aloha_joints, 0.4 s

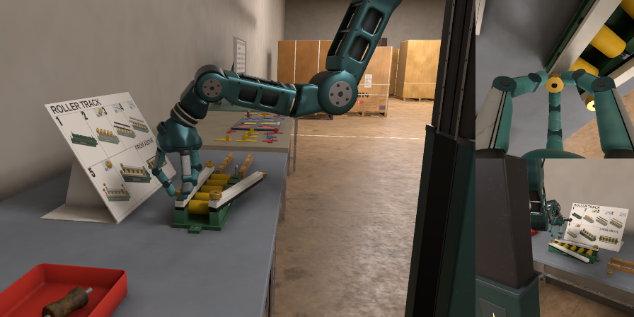R joints -15 16 87 -13 -65 -160, 525 95 81, -1 0 -100, -100 6 1, 22, tips 0 -19 152, 16 9 152, -17 10 152. Torso joints 826. Base. Camera 346 901 349, 7 -97 -23, -100 -7 0
[-0.260, 0.271, 1.513, -0.226, -1.127, -2.795, 0.15, 0.000, -0.019, 0.152, 0.016, 0.009, 0.152, -0.017, 0.010, 0.152, 0.826, 0.000, 0.000, 0.000]

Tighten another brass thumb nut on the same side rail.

[-0.357, 0.399, 1.313, -0.658, -1.487, -1.902, 0.05, 0.000, -0.012, 0.149, 0.009, 0.005, 0.148, -0.008, 0.005, 0.148, 0.826, 0.000, 0.000, 0.000]
